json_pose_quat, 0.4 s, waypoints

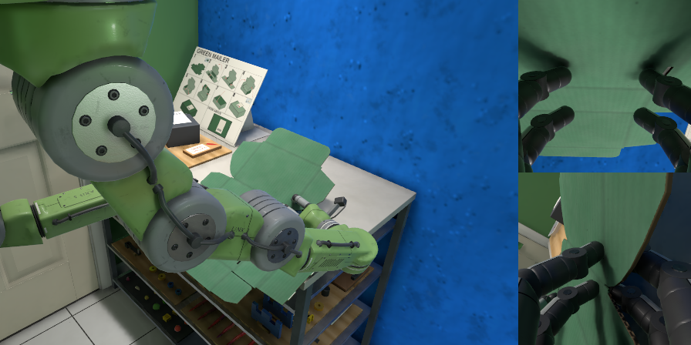R 657 -124 876, 47 86 -19, 49 -43 -76, 0, tips 18 -7 144, 18 6 146, -18 3 145, -18 -12 146. L 568 58 857, 83 -14 -54, 16 99 -1, 52, tips 19 34 147, 18 -34 147, -18 -34 147, -18 34 147. Base. Camera -123 -512 1459, 74 47 -49, 56 -82 6
{"right": {"position": [0.657, -0.124, 0.876], "rotation": [0.527, -0.767, -0.071, -0.358], "gripper": 0.000, "thumb": [0.018, -0.007, 0.144], "index": [0.018, 0.006, 0.146], "middle": [-0.018, 0.003, 0.145], "ring": [-0.018, -0.012, 0.146]}, "left": {"position": [0.568, 0.058, 0.857], "rotation": [0.480, 0.068, 0.874, -0.041], "gripper": 0.052, "thumb": [0.019, 0.034, 0.147], "index": [0.018, -0.034, 0.147], "middle": [-0.018, -0.034, 0.147], "ring": [-0.018, 0.034, 0.147]}, "base": [0.000, 0.000, 0.000]}

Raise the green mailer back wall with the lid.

{"right": {"position": [0.657, -0.125, 0.875], "rotation": [0.521, -0.770, -0.076, -0.362], "thumb": [0.018, 0.009, 0.135], "index": [0.018, -0.025, 0.126], "middle": [-0.018, -0.022, 0.129], "ring": [-0.018, 0.019, 0.128]}, "left": {"position": [0.568, 0.059, 0.844], "rotation": [0.485, 0.069, 0.871, -0.041]}}
